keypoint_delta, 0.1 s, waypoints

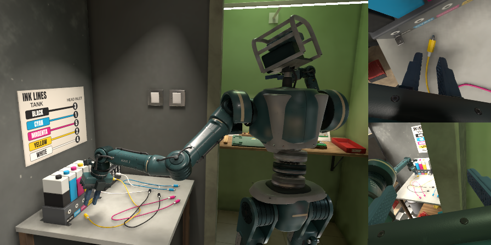R 478 6 1373, -97 14 -21, -21 0 98, 110. L -371 497 933, -32 95 1, 72 24 65, 24. Base. Camera 570, 0 18 98, 100 -1 0

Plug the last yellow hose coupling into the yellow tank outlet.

R500500500 L484529475512497531512507529 B500500500
